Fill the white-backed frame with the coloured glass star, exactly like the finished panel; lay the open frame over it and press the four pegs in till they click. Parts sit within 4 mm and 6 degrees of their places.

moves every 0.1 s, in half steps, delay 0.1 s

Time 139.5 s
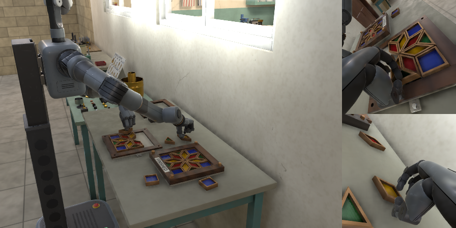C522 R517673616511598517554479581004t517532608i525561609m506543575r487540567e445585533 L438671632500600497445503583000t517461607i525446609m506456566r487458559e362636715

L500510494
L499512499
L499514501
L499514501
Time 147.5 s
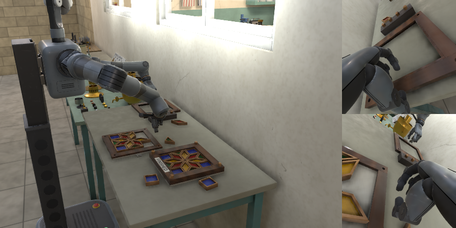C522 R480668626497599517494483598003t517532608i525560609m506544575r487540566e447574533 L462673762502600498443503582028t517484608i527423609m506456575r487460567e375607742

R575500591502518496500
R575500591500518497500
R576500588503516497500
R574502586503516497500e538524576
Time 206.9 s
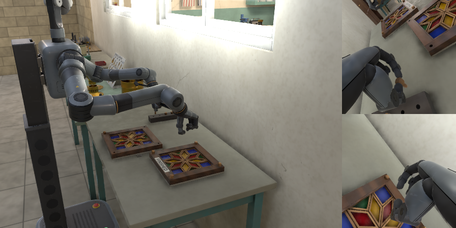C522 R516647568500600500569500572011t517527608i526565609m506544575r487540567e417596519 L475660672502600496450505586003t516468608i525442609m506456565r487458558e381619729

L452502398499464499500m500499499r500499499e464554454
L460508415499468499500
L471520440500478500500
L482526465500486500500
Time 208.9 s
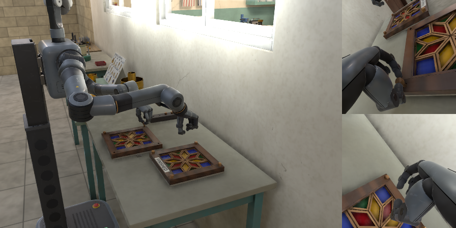C522 R516647568500600500569500572011t517527608i526565609m506544575r487540567e417596519 L462668646507599491424511565003t516468607i525442609m506455563r486457556e367634716

hold
L500510500t505482491i499517489m500500501r500500501
L499520499t506474484i498523482
L497528500i498524482
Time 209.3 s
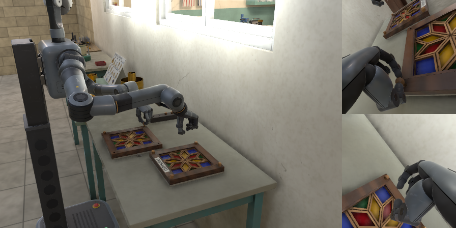C522 R516647568500600500569500572011t517527608i526565609m506544575r487540567e417596519 L462669646508599491424512564003t517468607i525442609m506455564r486457556e367634716

L499528501t505479489i499520487
L499520501t502492497i499508496
L499514501t501501500i500499500
L501508501t501502500
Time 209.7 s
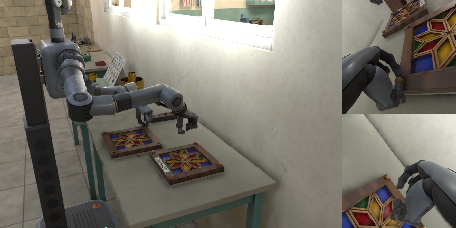C522 R516647568500600500569499572011t517527608i526565609m506544575r487540567e417596519 L462672646507599491424511565003t516468607i525442609m506455564r486457557e367635716

L501496501t500503500i500498500
L500484500t500503500i500498500
L499474499t500505500i500494500m500500501r500501501
L503476497t501502501m500501505r500501505
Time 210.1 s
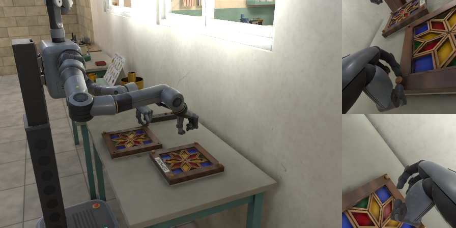C522 R516647568500600500569500572011t517527608i526565609m506544575r487540567e417596519 L462669646507599491424511565010t517473607i525438609m506455564r486458557e367634716

L507482493m500501507r500501505
L512488487t500499500m500501507r500501506
L515494484m500500505r500501505
L509504489m500500503r500501504
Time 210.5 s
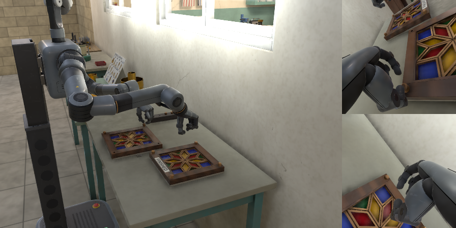C522 R516647568500600500569500572011t517527608i526565609m506544575r487540567e417596519 L464667644507599491424511565011t517473608i526435609m506457572r487459563e369634715

L503512495t500499500
L500518500m500500501
L497526503
L497536505
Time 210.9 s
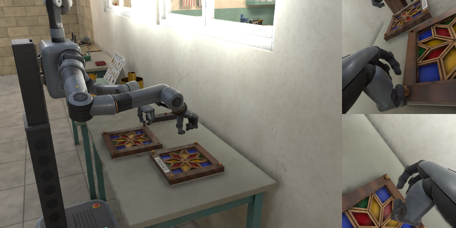C522 R516646568500600500569499572011t517527608i526565609m506544575r487540567e417596519 L465668643508599491425512565009t517471606i526435609m506457574r487460566e371634714

L498542504
L498540504t500504505
L499530501t500505506
Lt500506507
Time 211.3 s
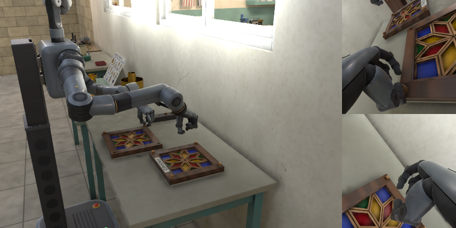C522 R516646568501600500569499572011t517527608i526565609m506544575r487540567e417596519 L464670643508599491425512565007t517469603i526435609m506457574r487460566e370634714

Lt500507508
R504504504 L500526500t500508508
R501506528500494500500 L500508500t500509508
R499508559501488501500 L499486501t500510508
R495508593501482501500 L496466514499490501500t501510506
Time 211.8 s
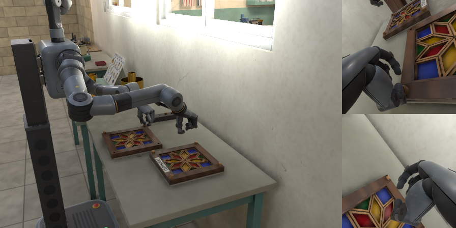C522 R515647570501600500568499573011t517527608i526565609m506544575r487540567e417597520 L465669643507599491425511565008t517470607i526435609m506457574r487460566e371634714

R487508618501478499500 L491452535499480501500
R483508628501476499500 L479454561500464503500t500497497
R484508632501476499500 L474464585500450506500t500494496
R485510631501476499500 L470474602501444507500
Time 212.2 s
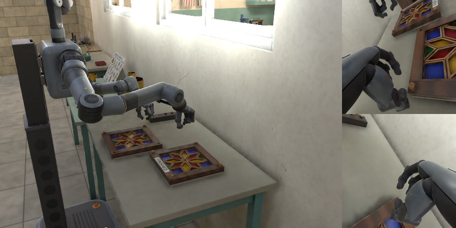C522 R513649597500600501554499584011t517527608i526565609m506544575r487540567e429601527 L462660652507599492413510549015t518477610i526435609m506457574r487460566e363636716

R485512631503476500500 L468476614502444509500t500497498
R485512628503476500500 L466474621504450507500
R485510628504476499500 L465474623504456507500
R485510628503476497500 L463474624504464504500
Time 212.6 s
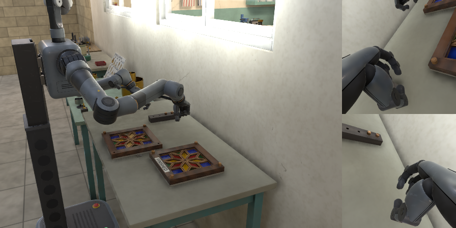C522 R510652625499600502538498592011t517527608i526565609m506544575r487540567e440608540 L455654676504600495401505512010t518472608i526435609m506457574r487460566e350636720

R484512629501476499500 L463474624504472504500
R485512631501476499500 L465476620505478506500
R484512629504476499500 L470478610507484505500
R485512628504476499500 L475482586505490503500
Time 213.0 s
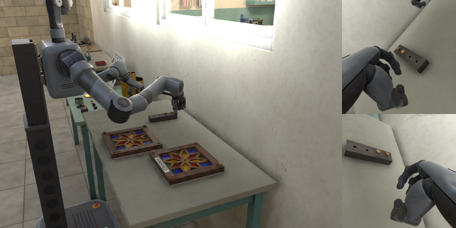C522 R506655652500600503521497598011t517527608i526565609m506544575r487540567e450613560 L447649702501600498400501492010t518472608i526435609m506457574r487460566e339632726

R485512628503476497500 L482486561
R485512628503476497500 L491492532501498501500
R486514622503478497500 L497496511
R488522601501482499500
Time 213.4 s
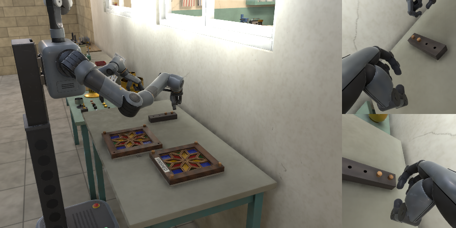C522 R503657677500600505505495600011t517527608i526565609m506544575r487540567e455614577 L443646713500600500401500489010t518472608i526435609m506457574r487460566e336630728

R491532577501486499500
R494542548503490500500
R497546524
R500530508
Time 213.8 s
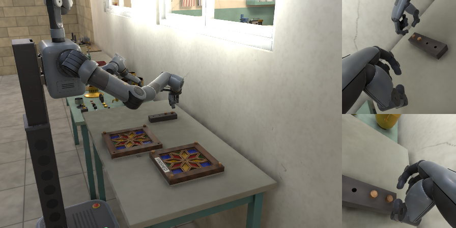C522 R501664695499600506493494600011t517527608i526565609m506544575r487540567e456613595 L443646713500600500401500489010t518472608i526435609m506457574r487460566e336630728

R500510503501500499500
hold
R499500499
R499502499
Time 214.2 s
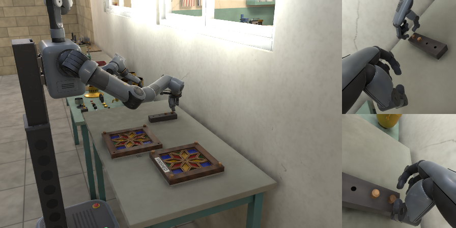C522 R501667696499600506493494600011t517527608i526565609m506544575r487540567e455613597 L443646713500600500401500489010t518472608i526435609m506457574r487460566e336630728

R500512500
R500522500
R500524500
R500520500t500503500i500498500
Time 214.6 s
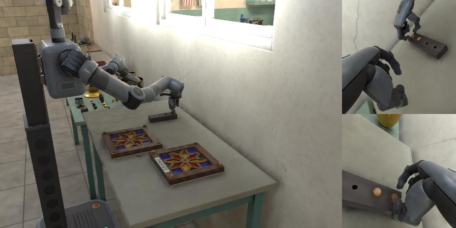C522 R501670696500600506493494600011t517527608i526565609m506544575r487540567e454614598 L443646713500600500401500489010t518472608i526435609m506457574r487460566e336630728

R500512500t500505500i499495500
hold
Rt500501500i499495500
R500500500t500497500i499495500
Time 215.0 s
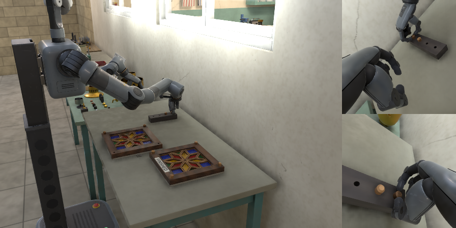C522 R501673696500600506493494600005t517531608i525561609m506544575r487540567e454615598 L443646713500600500401500489010t518472608i526435609m506457574r487460566e336630728

Ri500499500
Rt501503498i500498498m500500498r500500498
Rt501508497i499494496m500500497r500500497
Rt501506498i500496498m500500497r500500497
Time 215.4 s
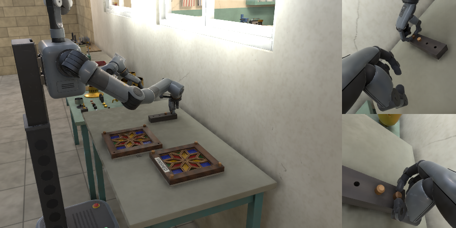C522 R501673696500600506493494600005t517529607i525558608m506544575r487540567e454615598 L443646713500600500401500489010t518472608i526435609m506457574r487460566e336630728

Rt501506499i500495498m500500497r500500497
R499496499i500494498m500500497r500500497
R499476499t501506498m500500497r500500497
R500454497t501507498i499493497m500500497r500500497
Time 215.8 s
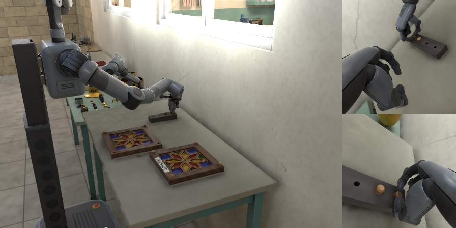C522 R501672696500600506493494600003t517531607i525558609m506544571r487540562e454615598 L443646713500600500401500489010t518472608i526435609m506457574r487460566e336630728

R499440487t501508497i499492496m500500497r500500497
R493444468m500500497
R488464433t502509496i499491495m500500497r500501498
R483486403t502510496i499490495m500500497
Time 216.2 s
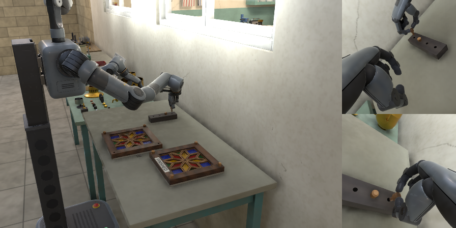C522 R500662693500600506493494600003t516531608i525557609m506544567r487540559e456613592 L443646713500600500401500489010t518472608i526435609m506457574r487460566e336630728

R480498387t502512495i499489494m500501498r500501499
R478500383t503513494i499489493r500501499
R480502384m500501499r500501499 L500500500
R480502384r500501499e466486396
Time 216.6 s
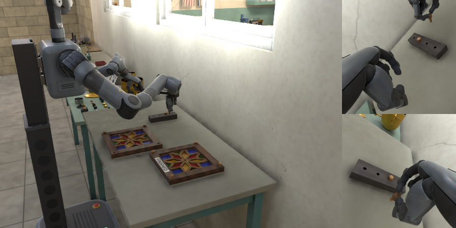C522 R497659670500600507493493600003t516531608i525557609m506545564r487542557e452616570 L443646713500600500401500489010t518472608i526435609m506457574r487460566e336630728

R478502383
R478502383
R478502383
R480502381
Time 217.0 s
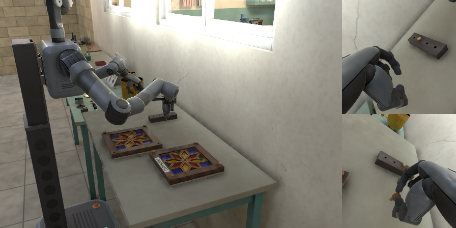C522 R492660645500600507493494600003t516531608i525557609m506545563r486543556e443612548 L443646713500600500401500489010t518472608i526435609m506457574r487460566e336630728

R480502384
R480502384
R480502384
R480504387
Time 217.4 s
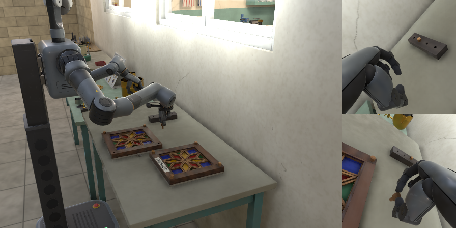C522 R487660617500600506493494600003t516532608i525557609m506545563r486543556e428602527 L443646713500600500401500489010t518472608i526435609m506457574r487460566e336630728

R482508401
R486514418
R492524443499500501500
R495530467
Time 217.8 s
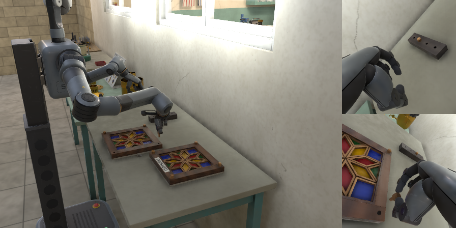C522 R484662598500600506493494600003t516531608i525557609m506545563r486543556e419597520 L443646713500600500401500489010t518472608i526435609m506457574r487460566e336630728

R498522486
hold
hold
hold
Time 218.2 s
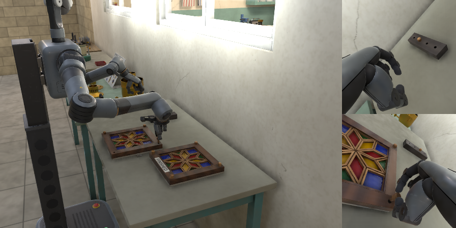C522 R483665595500600506493494600003t516532608i525557609m506545563r486543556e418598520 L443646713500600500401500489010t518472608i526435609m506457574r487460566e336630728

R500498500494500500500
R500498500490500498500
R500496500490500498500
R499496499490500498500
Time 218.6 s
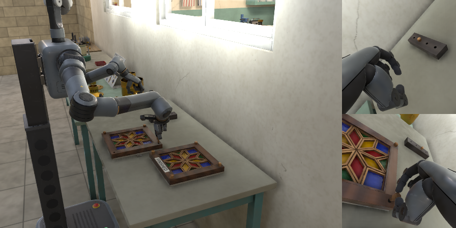C522 R484665595501600501493499600003t516532608i525557609m506545563r486543556e419596520 L443646713500600500401500489010t518472608i526435609m506457574r487460566e336630728

R499502499
R500508500497500500500
R500510500
R500510500
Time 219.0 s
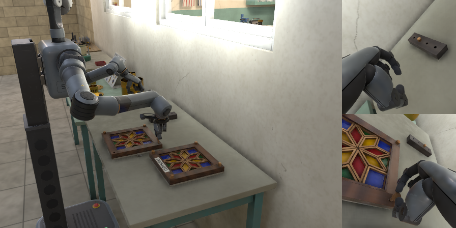C522 R483666595501600497492503600003t516532608i525557609m506545563r486543556e420596520 L443646713500600500401500489010t518472608i526435609m506457574r487460566e336630728

R500508500
hold
hold
hold
R500508500t505519490i499483488m500499501r500500501
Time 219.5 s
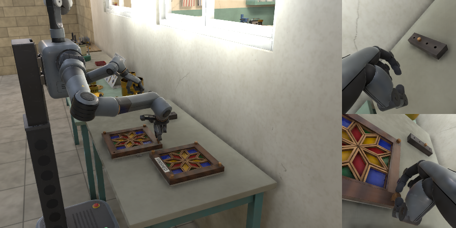C522 R483667595501600498493503600003t516531608i525557609m506545563r486543556e420596520 L443646713500600500401500489010t518472608i526435609m506457574r487460566e336630728

R500518500t506527483i498476481
R500524500
R500524500t505522488i498480486
Rt502508496i499493496
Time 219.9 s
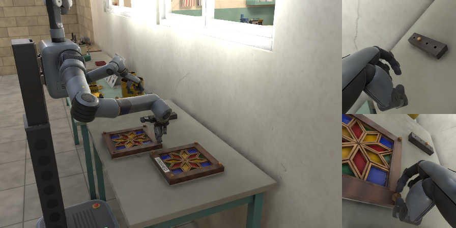C522 R484670595501600498492502600002t515531608i525556609m506544564r486543557e420598521 L443646713500600500401500489010t518472608i526435609m506457574r487460566e336630728

R499510499t501499500i500501500
R500506497t501499500i500502500
R500502497t501498500i500503501
R499498499t500497500i500503500
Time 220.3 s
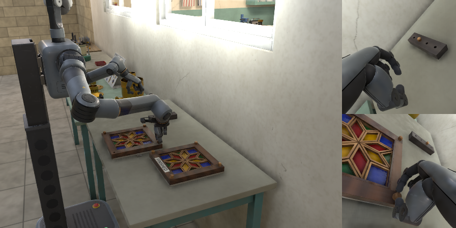C522 R484670595501600497492503600004t516530608i525558609m506544564r486543557e420598521 L443647713500600500401500489010t518472608i526435609m506457574r487460566e336630728

R497496500t501494500i501508500m500500501r500499501
R497490505t501497500i501506500m500499505r500499504
R498486510t501500500m500499507r500498506
R499488517m500499507r500498506
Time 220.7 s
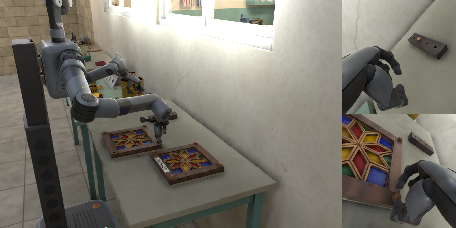C522 R483669596501600498493503600011t517526608i526565609m506543569r487541561e420597521 L443646713500600500401500489010t518472608i526435609m506457574r487460566e336630728

R497494521m500500505r500499505
R498504515m500501503
R498512507m500501502r500500502
R500518500
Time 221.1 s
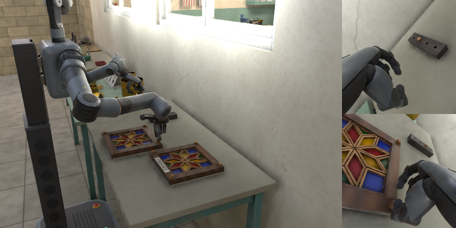C522 R483669599501600497492503600010t517527608i526565609m506544574r487540566e421598522 L443646713500600500401500489010t518472608i526435609m506457574r487460566e336630728

R500524497
R500532494
R500540497
R500532497
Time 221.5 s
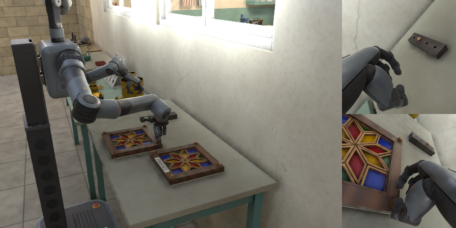C522 R483671598502600497493503600009t518529604i526565609m506544574r487540567e421599522 L443646713500600500401500489010t518472608i526435609m506457574r487460566e336630728

Rt498497505
Rt498496506
R500528500t498495507 L506502500
Rt498495508
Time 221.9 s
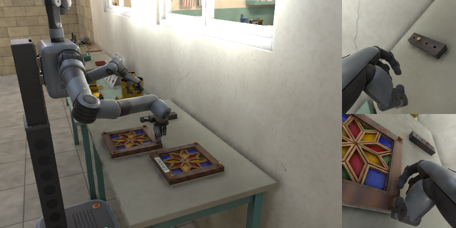C522 R483671598502600496493504600008t518530603i526565609m506544574r487540567e421600522 L443646713501600500401501489010t518472608i526435609m506457574r487460566e336630728

R499526499t498494508
R497508500t497494508
R499486501
R502466511503498503500t498494506
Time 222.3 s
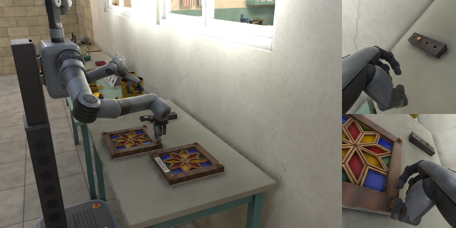C522 R483670599501600496493504600010t517528608i526565609m506544574r487540567e421599522 L443646713500600500401500489010t518472608i526435609m506457574r487460566e336630728

R504454529
R505460565503494500500t501502497
R507472601503492500500t501504496 L499500501
R513486620504490502500t501504496
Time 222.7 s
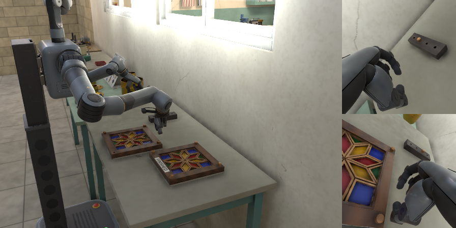C522 R484662609500600498489502599013t516525610i526565609m506544574r487540567e425599524 L443646713500600500401500489010t518472608i526435609m506457574r487460566e336630728

R514496624504490502500t501502498
R513500623504490502500
R510498622504490499500
R510498622504490499500
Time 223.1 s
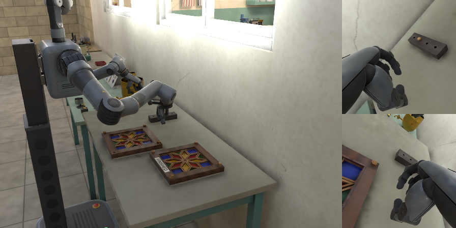C522 R487661638499600500481499598010t517528608i526565609m506544574r487540567e442610544 L444646713500600500401500489010t518472608i526435609m506457574r487460566e336630728

R511498624504492499500
R513500623504492499500
R513500623504490499500
R511500621506490500500
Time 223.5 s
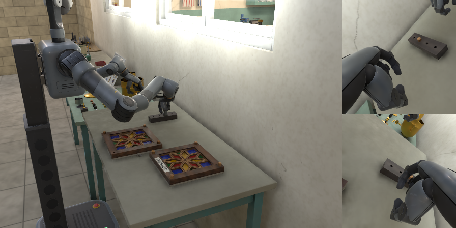C522 R489661665499600503474497597010t517528608i526565609m506544574r487540567e452615566 L443646713500600500401500489010t518472608i526435609m506457574r487460566e336630728

R510502617504492502500
R508508605503492500500
R508516587504494499500
R507528558504496499500
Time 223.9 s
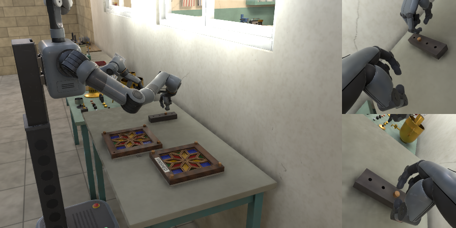C522 R490662686498600504469495595010t517528608i526565609m506544574r487540567e456614584 L443646713500600500401500489010t518472608i526435609m506457574r487460566e336630728

R504536531
R502526511501500499500
hold
hold
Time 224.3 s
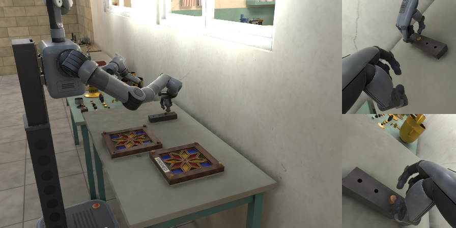C522 R491667693498600505467494594010t517528608i526565609m506544574r487540567e455614594 L443646713500600500401500489010t518472608i526435609m506457574r487460566e336630728

hold
R503512500
R503524500
R500526500
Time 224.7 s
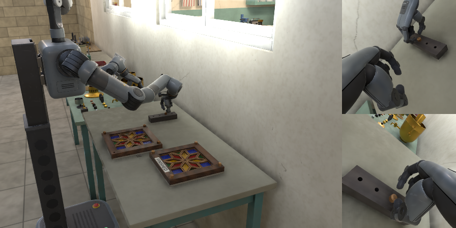C522 R491669692498600505467494594010t517528608i526565609m506544574r487540567e455614594 L443646713500600500401500489010t518472608i526435609m506457574r487460566e336630728

R500520500t500502500i500497500
R500512500t500504500i500495500
Ri500495500
R500502500t500503500i500495500
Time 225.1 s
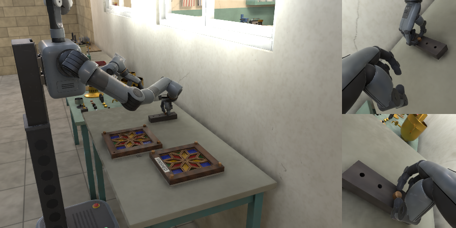C522 R491673693498600506467494594006t517530608i525561609m506544574r487540567e454615596 L443646713500600500401500489010t518472608i526435609m506457574r487460566e336630728

Ri500495500
Rt500499499i500498499
Rt501504497i500495496m500500498r500500498
Rt501509495i499492494m500500497r500500497
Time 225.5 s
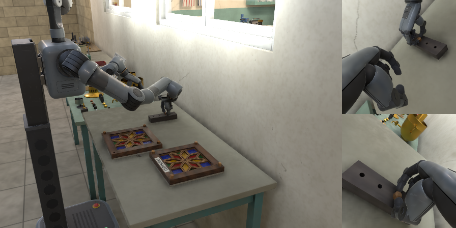C522 R491673693498600506467494594004t517530608i525558609m506544574r487540567e454615596 L443646713500600500401500489010t518472608i526435609m506457574r487460566e336630728

Rt501510496i499492495m500500497r500500497
Rt502511496i499490495m500500497r500500497
R500496500m500500497r500500497
R500474500t503511496m500500497r500500497
